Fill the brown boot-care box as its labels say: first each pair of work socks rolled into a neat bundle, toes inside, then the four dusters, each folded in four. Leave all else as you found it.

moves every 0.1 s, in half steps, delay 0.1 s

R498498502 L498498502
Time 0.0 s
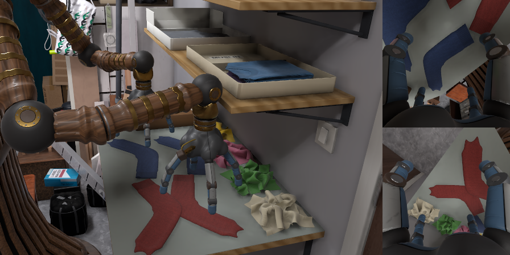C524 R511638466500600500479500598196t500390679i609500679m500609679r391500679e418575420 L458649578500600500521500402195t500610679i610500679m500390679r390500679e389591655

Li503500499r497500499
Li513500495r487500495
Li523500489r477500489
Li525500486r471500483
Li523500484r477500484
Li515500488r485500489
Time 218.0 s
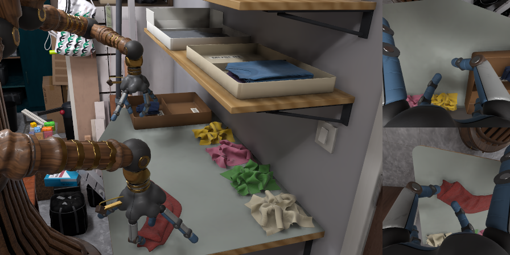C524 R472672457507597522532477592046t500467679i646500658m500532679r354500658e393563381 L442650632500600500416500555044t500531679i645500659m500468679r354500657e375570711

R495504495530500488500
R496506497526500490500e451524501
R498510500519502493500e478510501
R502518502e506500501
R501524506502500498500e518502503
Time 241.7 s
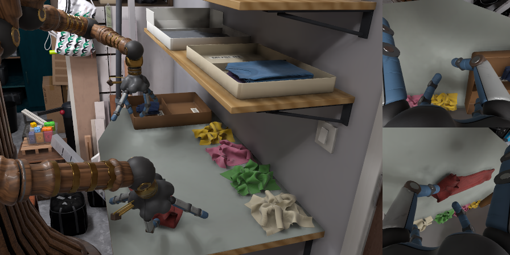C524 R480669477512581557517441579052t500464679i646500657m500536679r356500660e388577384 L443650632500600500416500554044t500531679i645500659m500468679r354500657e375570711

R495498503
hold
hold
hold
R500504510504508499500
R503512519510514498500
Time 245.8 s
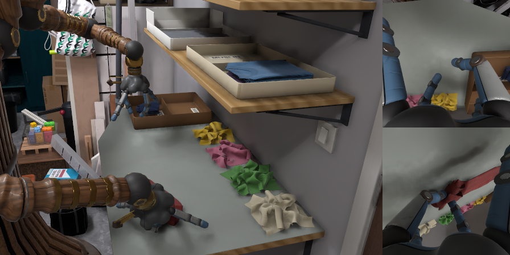C524 R482680484520577561524436573008t500488680i646500657m500515681r357500660e386589388 L442650632500600500416500555044t500531679i645500659m500468679r354500657e375570711

Rt500519488i496500503m500469481r501500500
Rt500528479i492500506m500456467r504500504
Rt500530478i492500507m499454464r507500506
Ri492500506r507500505
Ri492500506r507500505
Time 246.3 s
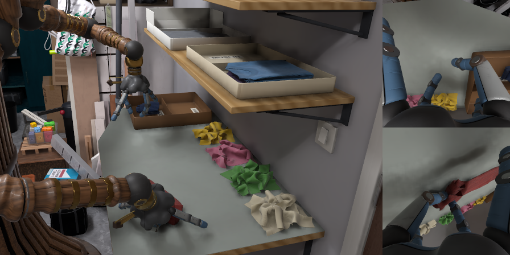C524 R482680484520577561524436573003t500492679i640500663m501514681r362500665e386589388 L442650632500600500416500555044t500531679i645500659m500468679r354500657e375570711

Ri491500506r507500505
Ri497500502r507500505
R498498500498498500500
R498490502490492502500r502500501
R499482506481486505500r499500499
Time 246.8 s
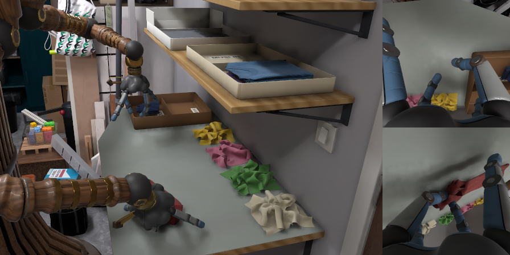C524 R482680484519577561523436573003t500492679i625500673m501514681r372500672e387589388 L442650632500600500416500555044t500531679i645500659m500468679r354500657e375570711

R500480510477484507500i503500498
R500480512475484506500
R500478514473484504500
R498478516473484504500
R495480518475484504500e584452519
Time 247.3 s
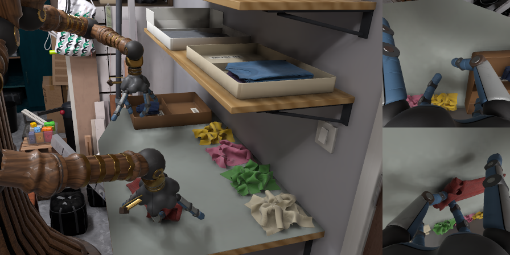C524 R482676486508589545515455588003t500492679i625500673m500514681r376500674e405576387 L443650632500600500416500555044t500531679i645500659m500468679r354500657e375570711

R495482521475482502500
R496482524475482502500
R496484524474484500500
R494486525474484500500
R494486527476484500500
